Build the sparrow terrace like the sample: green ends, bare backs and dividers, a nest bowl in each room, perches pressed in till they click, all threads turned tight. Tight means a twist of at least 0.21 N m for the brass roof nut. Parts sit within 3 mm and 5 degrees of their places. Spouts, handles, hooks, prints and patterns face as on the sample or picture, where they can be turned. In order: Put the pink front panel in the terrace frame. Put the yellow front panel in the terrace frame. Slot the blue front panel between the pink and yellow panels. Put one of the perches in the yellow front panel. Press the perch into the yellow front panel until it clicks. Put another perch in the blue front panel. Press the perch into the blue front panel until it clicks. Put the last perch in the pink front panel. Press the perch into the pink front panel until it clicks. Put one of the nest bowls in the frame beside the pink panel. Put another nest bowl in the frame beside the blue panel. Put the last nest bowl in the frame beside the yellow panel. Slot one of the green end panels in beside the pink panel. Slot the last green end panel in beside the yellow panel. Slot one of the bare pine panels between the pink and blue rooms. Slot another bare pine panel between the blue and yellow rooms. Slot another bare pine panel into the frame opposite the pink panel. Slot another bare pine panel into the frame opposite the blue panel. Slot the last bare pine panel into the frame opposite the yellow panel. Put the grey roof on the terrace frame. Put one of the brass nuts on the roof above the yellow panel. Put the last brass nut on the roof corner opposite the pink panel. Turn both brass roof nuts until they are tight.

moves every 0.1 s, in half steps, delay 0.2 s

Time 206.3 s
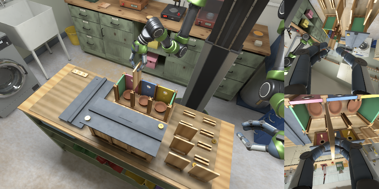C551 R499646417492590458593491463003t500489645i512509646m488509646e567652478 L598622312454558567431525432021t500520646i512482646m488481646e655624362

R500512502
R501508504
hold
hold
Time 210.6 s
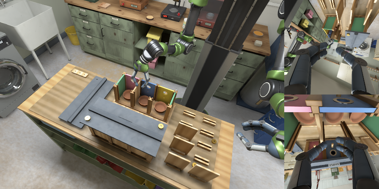C551 R506674411498590456596490475022t500480645i512519646m488519646e580654489 L598622312454558567431525432021t500520646i512482646m488481646e655624362

R574492434496452499500
R574494434496454499500
R574498432498454498500
R574500432498454498500
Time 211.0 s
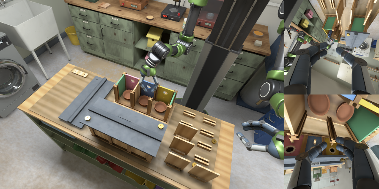C551 R519672399511589456599489504022t500480645i512519646m488519646e579654487 L598622312454558567431525432021t500520646i512482646m488481646e655624362

R572502432498454498500
R571502430496454499500
R573502430496454499500
R573504430496454499500
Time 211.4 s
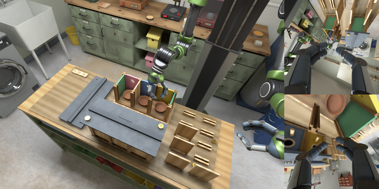C551 R533672386524589460594489531022t500480645i512519646m488519646e577654483 L598622312454558567431525432021t500520646i512482646m488481646e655624362

R573504430496454499500
R573506430496454499500
R575508427496454499500
R575510429496454499500
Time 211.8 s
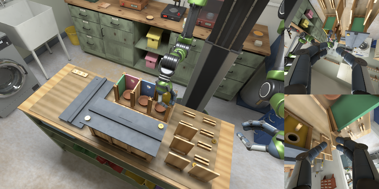C551 R546673374535588467582489557022t500480645i512519646m488519646e575653476 L598622312454558567431525432021t500520646i512482646m488481646e655624362

R575512427496454499500
R577516429495454497500
R577522429495454497500
R571524438497460496500
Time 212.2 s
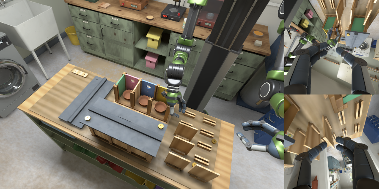C551 R560675361543587477562490578022t500480645i512519646m488519646e573650466 L598622312454558567431525432021t500520646i512482646m488481646e655624362

R555520450498468498500
R536514468498480498500
R519506484498490500500
R508502498498496500500
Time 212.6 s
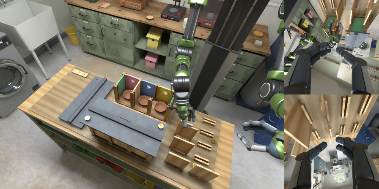C551 R572679349549586488540490591022t500480645i512519646m488519646e573647455 L598622312454558567431525432021t500520646i512482646m488481646e655624362

R502498502
hold
hold
hold
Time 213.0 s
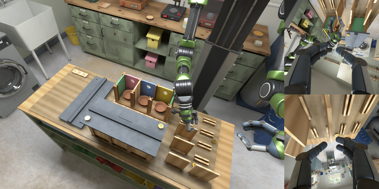C551 R575680347550586489536491593022t500480645i512519646m488519646e573646453 L598622312454558567431525432021t500520646i512482646m488481646e655624362

R499518504
R497536507t500503500i500497500m500497500
R498548509t500503499i500498500m500498500
R498546509t500502500
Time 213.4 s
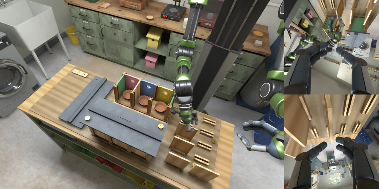C551 R575681347550586489536491593022t500480645i512519646m488519646e573646453 L598622312454558567431525432021t500520646i512482646m488481646e655624362

R500540508t500504499i500498500m500498500
R499532506t500509497i500494498m500494498
R501520504t500501500i500499500m500499500
Rt500505499i500495499m500495499
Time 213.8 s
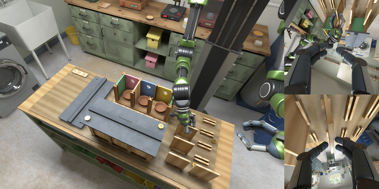C551 R575689348550586489536491593016t500484645i512516646m488516646e573646455 L598622312454558567431525432021t500520646i512482646m488481646e655624362

R500500502500500500500t500495502i500502501m500502501
Rt500500502i500498501m500499501
R498498502t500501501i500498501m500498501
Rt500503501i500497501
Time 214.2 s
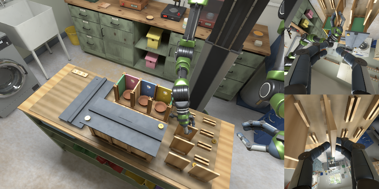C551 R575691348550586489536491593010t500486644i512513646m488513646e573647455 L598622312454558567431525432021t500520646i512482646m488481646e655624362

Rt500505500i500495500m500496500
Rt500504500i500495500m500496500
Rt500500499i500499500m500498500
Rt500505497i500496498m500496498
Rt500511495i500492496m500493497
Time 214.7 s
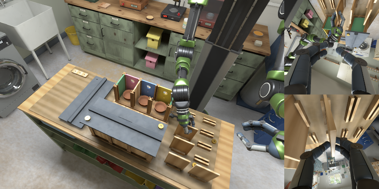C551 R575691348550586489536491593005t500489646i512511647m488511647e573647455 L598622312454558567431525432021t500520646i512482646m488481646e655624362

R501496504t500516493i500489495m500490495
R501476504
R497454505500502500500t500514494i500489495m500490496
R487438505500512500500t500513494
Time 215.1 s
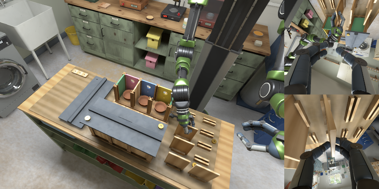C551 R575691348550586489536491593003t500490645i512510646m488510646e573647455 L598622312454558567431525432021t500520646i512482646m488481646e655624362

R473432510502524500500
R457434517502536500500
R444436524500542502500
R433438530501546504500
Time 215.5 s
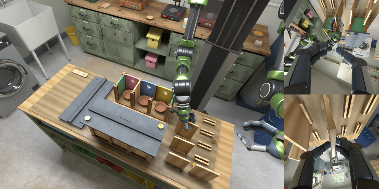C551 R572681348549586485544490589003t500490645i512510646m488510646e573647455 L598622312454558567431525432021t500520646i512482646m488481646e655624362

R426438538501546506500
R421436545501546506500
R423436551501546506500
R426438556501548504500
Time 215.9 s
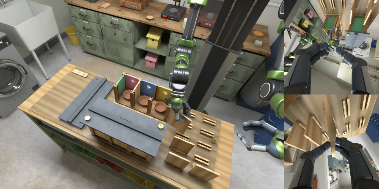C551 R560670353541587473567491574003t500490645i512510646m488510646e573648459 L598622312454558567431525432021t500520646i512482646m488481646e655624362

R430438559500548502500
R436442564500548502500
R442444567500546500500
R449448568498546500500
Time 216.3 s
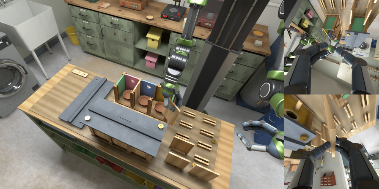C551 R547659362530588462586493551003t500490645i512510646m488510646e572650464 L598622312454558567431525432021t500520646i512482646m488481646e655624362

R453452569498546498500
R458458572498546498500
R462460573498548498500
R466466574498548498500
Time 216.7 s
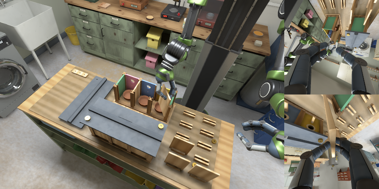C551 R537650374518587454597493525003t500490645i512510646m488510646e572651468 L598622312454558567431525432021t500520646i512482646m488481646e655624362

R470472573497548496500
R472478575497546496500
R475482577500546498500
R478486572500542500500
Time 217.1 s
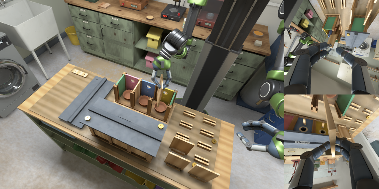C551 R530645386505586449600491496003t500490645i512510646m488510646e573652472 L598622312454558567431525432021t500520646i512482646m488481646e655624362

R483492565502538500500
R488498549502528500500
R493506534502520500500
R496512519
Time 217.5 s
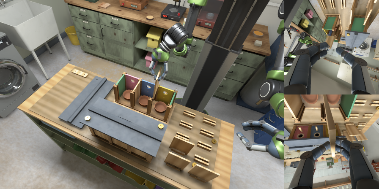C551 R526643398493586449595491471003t500490645i512510646m488510646e575653477 L598622312454558567431525432021t500520646i512482646m488481646e655624362

R498516511500506500500
R499512506
R501508504m500489495
hold
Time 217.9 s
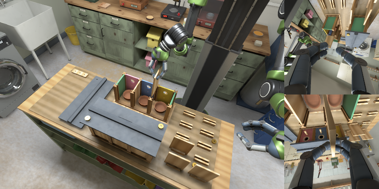C551 R525645401489586450593491464003t500490645i512510646m488510646e576653480 L598622312454558567431525432021t500520646i512482646m488481646e655624362

hold
hold
R498502502502500498500
R496506503503502495500
R495510503
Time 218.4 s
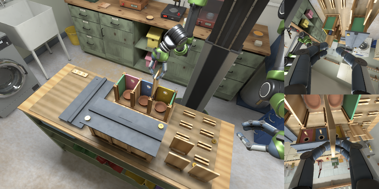C551 R525646401489586450593491464003t500490645i512510646m488510646e577653481 L598622312454558567431525432021t500520646i512482646m488481646e655624362

R496514503
R499514504
R501514504
hold
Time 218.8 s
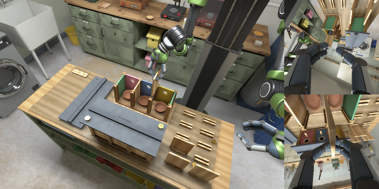C551 R525647401490587451592489463003t500490645i512510646m488510646e576653480 L598622312454558567431525432021t500520646i512482646m488481646e655624362

R502504502
hold
R500500502
hold
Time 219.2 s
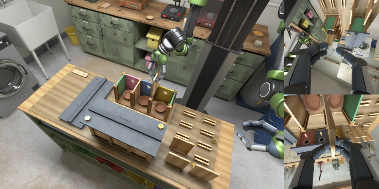C551 R525649401490587451592489463003t500490645i512510646m488510646e577654482 L598622312454558567431525432021t500520646i512482646m488481646e655624362

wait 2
R501520504
R501546504
R501574504
R500588502
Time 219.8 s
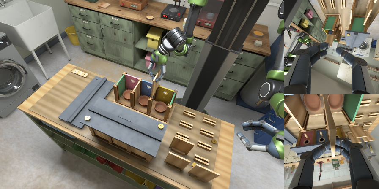C551 R525650401490587451592490463003t500490645i512510646m488510646e577654482 L598622312454558567431525432021t500520646i512482646m488481646e655624362

R500596502
R502598502
R503594504t500512495i500488495
R503586504
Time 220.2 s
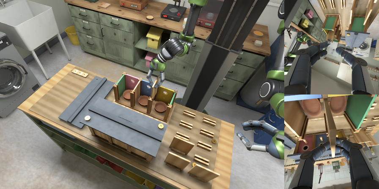C551 R525665401491587452592490463003t500490645i512510646m488510646e581654490 L598622312454558567431525432021t500520646i512482646m488481646e655624362

R501568504
R500548502
R500532502
R502524502
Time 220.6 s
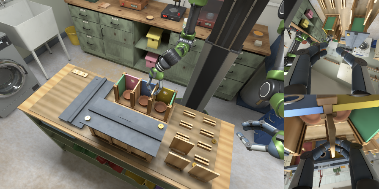C551 R525680401490587451592490463003t500490645i512509646m488510646e584654496 L598622312454558567431525432021t500520646i512482646m488481646e655624362

R502522502
R502520502
R500514502
hold
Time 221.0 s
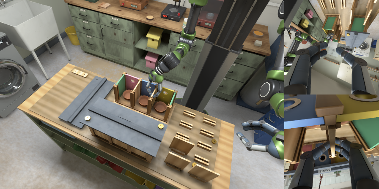C551 R525686401490587451592490463003t500490645i512509646m488510646e585654497 L598622312454558567431525432021t500520646i512482646m488481646e655624362

hold
Rt500509496i500491496m500492497 L489518508495498497500
Rt500503499i500497499m500497499 L476540513493496495500
Rt500499500i500501500m500501500 L460570523486492493500
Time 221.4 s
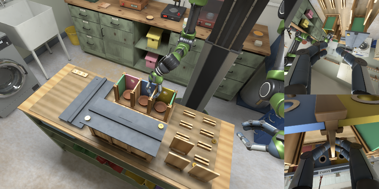C551 R525687401490587451592490463003t500490645i512509646m488510646e585654498 L598622312454558567431525432021t500520646i512482646m488481646e655624362

Rt500498500i500502500m500502500 L449588529484490491500
Rt500497500i500503500m500503500 L443600532481488488500
R500498502t500496500i500504500m500504500 L441604532479488488500
R500476502t500492500i500507500m500507500 L441604532479486488500
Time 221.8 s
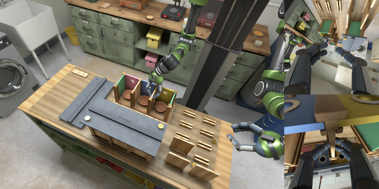C551 R525687401490587451592490463006t500488645i512511647m488511646e585654498 L592633315454564561435523427021t500520646i512482646m488481646e653629368

R503452504t500494500 L441604532479486488500
R506432511501496506500i500505500 L441604532479486488500
R513426522503492514500 L441604530479488488500
R519442535505488525500 L443604530479488488500
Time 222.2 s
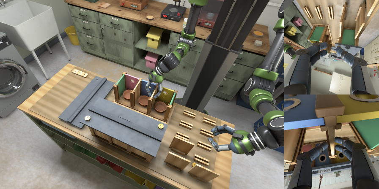C551 R525684401490587451592490463018t500481645i512516646m488517646e585654497 L581652320455574550443519420021t500520646i512482646m488481646e650637380

R526462546506486531500 L445600530480488490500
R529480553508484537500 L455582528482490491500
R532486557508484539500 L466560521486492493500
R535490560506482540500 L480534512
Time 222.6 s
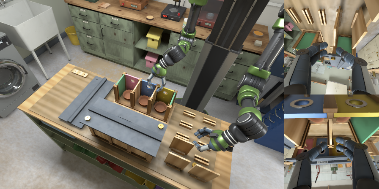C551 R527674406482587453595502469022t500480645i512519647m488519646e587653502 L571671324458583537450513414021t500520646i512482646m488481646e648642390

R536490564506482540500
R537492572506484540500 L498504502498498500500
R539492580508484539500
R540494588508484539500
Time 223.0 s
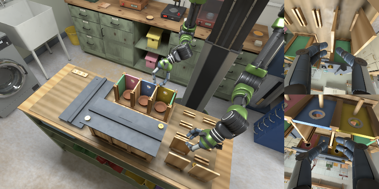C551 R533672417467582454594526479022t500480645i512519647m488519646e589649520 L566679326459586531453509412021t500520646i512482646m488481646e647644394

R536494588508484537500
R528494576506486529500
R520496557504490522500
R511496533503494514500
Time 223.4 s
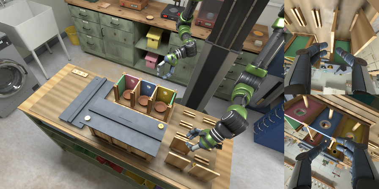C551 R539670431452575454587549490022t500480645i512519647m488519646e582639542 L566679326459586530454509412021t500520646i512482646m488481646e647644394

R507498515
R503500505
hold
hold
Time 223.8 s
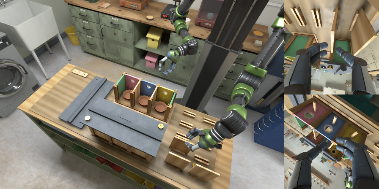C551 R541670439447571453581558495022t500480645i512519647m488519646e574633549 L566679327459586530454509412021t500520646i512482646m488481646e647644394

hold
hold
hold
hold
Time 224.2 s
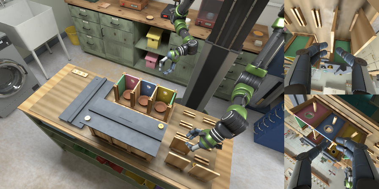C551 R541670439447571453581558495022t500480645i512519647m488519646e573633550 L566679326459586530454509412021t500520646i512482646m488481646e647644394

L502518502
L503538504t500497500i500502500m500503500
L503550505t500496498i500502499m500503499
L501546506t500498500i500502500m500502500
L501540504t500495498i500503499m500503499
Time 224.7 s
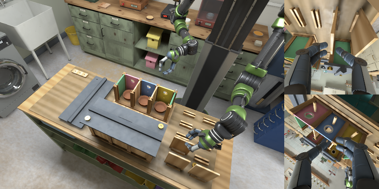C551 R541670439447571453581558495022t500480645i512519647m488519646e574633550 L566682327459586530454509412020t500519646i512482646m488482646e648644394

L500532502t500500501i500501501m500500501
L502520502t500496499i500503499m500503499
Lt500502501i500500501m500500501
hold
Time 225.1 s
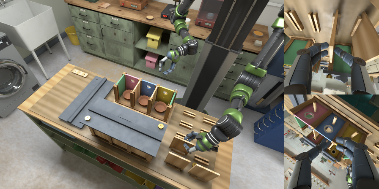C551 R541670439447571453581558495022t500480645i512519647m488519646e574633550 L566690327459586530454509412013t500515644i512484646m488485646e648644395

Lt500498501i500502501m500503501
Li500505500m500505500
Lt500495500m500506500
Lt500495500i500506500m500506500
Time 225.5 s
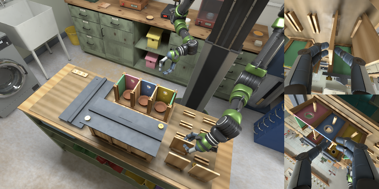C551 R541670439447571453581558495022t500480645i512519647m488519646e574633550 L566691327459586530454509412012t500515645i512485647m488486647e648645395

Lt500495500i500505500m500506500
Lt500499499i500501499m500502499
Lt500494497i500504498m500505497
Lt500488494i500508496m500509495
L502496502t500484493i500511495m500512495
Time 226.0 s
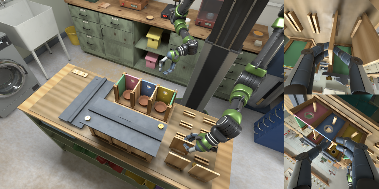C551 R541670439447571453581558495022t500480645i512519647m488519646e574633550 L566691327459586530454509412005t500512646i512490647m488490647e648645395

L502476502t500486493
L501454506502500500500i500511495m500512495
L495436527502502498500
L488428553504504497500
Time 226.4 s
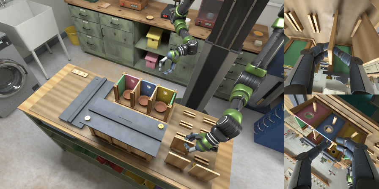C551 R541670439447571453581558495022t500480645i512519647m488519646e574633550 L566689327459586530454509412003t500510645i512490646m488491647e648645395

R502498502 L474430581504504497500
L457432597504504497500
L437436601
L424440597
